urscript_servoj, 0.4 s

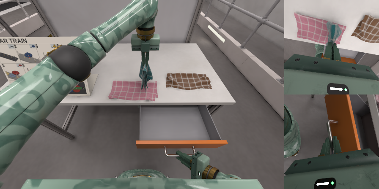R joints -46 31 -5 131 60 -30 -102, 232 -176 764, 57 57 -59, 72 1 70, 12. L joints 93 -6 -62 48 117 -136 100, 583 -14 1033, 0 -1 -100, -1 -100 1, 3. Torso joints 303. Base. Head 0 52. Camera 155 0 1331, 62 0 -79, 0 -100 0
servoj([-0.8105, 0.5347, -0.0933, 2.2934, 1.0536, -0.5200, -1.7782]) # right
rq_move(228) # right
servoj([1.6272, -0.1069, -1.0742, 0.8450, 2.0479, -2.3730, 1.7492]) # left
rq_move(247) # left
set_torso([0.303])
set_base([0.000, 0.000, 0.0000])
set_head([0.0009, 0.9060])

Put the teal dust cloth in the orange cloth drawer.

servoj([-0.8079, 0.5432, -0.0976, 2.2917, 1.0596, -0.5192, -1.7825]) # right
rq_move(177) # right
servoj([1.6276, -0.1073, -1.0743, 0.8441, 2.0477, -2.3731, 1.7489]) # left
rq_move(243) # left
